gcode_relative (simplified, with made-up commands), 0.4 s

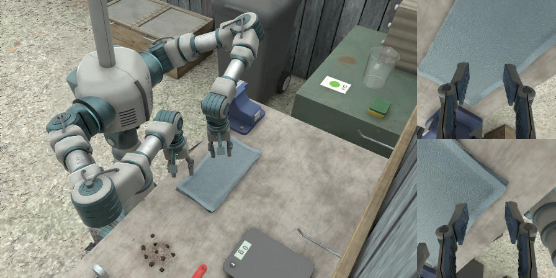R 326 -73 86, 12 5 -99, -84 -53 -13, 46. L 398 57 96, 6 10 -99, -84 -53 -10, 42. Base. Camera 782 -669 1001, -36 60 -72, 86 51 0

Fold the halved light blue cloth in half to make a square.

T1 G91 G1 X2.7 Y-9.6 Z-4.5 A-1.3 B-1.7 C31.9 S45.6
T2 G91 G1 X34.9 Y-103.8 Z-12.5 A2.0 B-0.6 C32.1 S42.3
